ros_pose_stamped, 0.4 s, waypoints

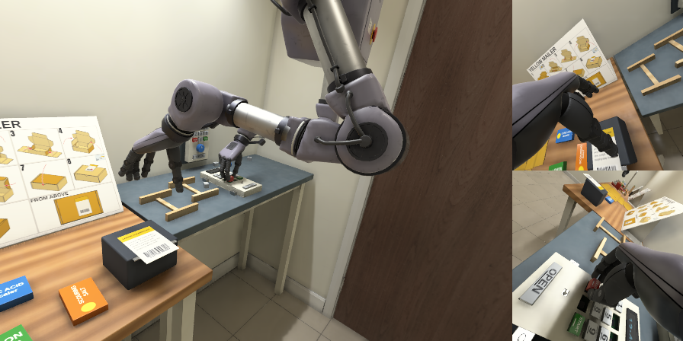R 327 -160 52, 0 0 -100, 21 98 0, 20, tips 15 29 125, 22 64 126, 5 64 126, -12 42 57, -28 39 52. L 260 300 188, 0 0 -100, -100 0 0, 96, tips 15 12 123, 26 -105 124, 5 -106 125, -16 -106 122, -40 -102 103. Base. Camera -168 744 443, 37 -87 -32, -89 -43 13
right_pose: {position: {x: 0.3273, y: -0.1601, z: 0.0524}, orientation: {x: 0.106, y: 0.994, z: -0.002, w: 0.001}}
right_gripper: {position: 0.0199}
right_thumb: {thumb_x: 0.0148, thumb_y: 0.0289, thumb_z: 0.1246}
right_index: {index_x: 0.0220, index_y: 0.0639, index_z: 0.1257}
right_middle: {middle_x: 0.0050, middle_y: 0.0637, middle_z: 0.1256}
right_ring: {ring_x: -0.0117, ring_y: 0.0423, ring_z: 0.0569}
right_little: {little_x: -0.0275, little_y: 0.0393, little_z: 0.0518}
left_pose: {position: {x: 0.2599, y: 0.2999, z: 0.1880}, orientation: {x: 0.707, y: -0.707, z: 0.000, w: 0.000}}
left_gripper: {position: 0.0960}
left_thumb: {thumb_x: 0.0150, thumb_y: 0.0120, thumb_z: 0.1231}
left_index: {index_x: 0.0259, index_y: -0.1054, index_z: 0.1244}
left_middle: {middle_x: 0.0050, middle_y: -0.1062, middle_z: 0.1253}
left_ring: {ring_x: -0.0161, ring_y: -0.1063, ring_z: 0.1217}
left_little: {little_x: -0.0397, little_y: -0.1020, little_z: 0.1032}
base: {forward: 0.0000, left: 0.0000, turn_left: 0.000}

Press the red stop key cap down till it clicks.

right_pose: {position: {x: 0.3282, y: -0.1602, z: 0.0432}, orientation: {x: 0.092, y: 0.996, z: 0.009, w: -0.005}}
right_gripper: {position: 0.0195}
right_thumb: {thumb_x: 0.0148, thumb_y: 0.0278, thumb_z: 0.1247}
right_index: {index_x: 0.0220, index_y: 0.0649, index_z: 0.1257}
right_middle: {middle_x: 0.0050, middle_y: 0.0648, middle_z: 0.1257}
right_ring: {ring_x: -0.0115, ring_y: 0.0419, ring_z: 0.0572}
right_little: {little_x: -0.0272, little_y: 0.0389, little_z: 0.0522}
base: {forward: 0.0000, left: 0.0001, turn_left: 0.000}
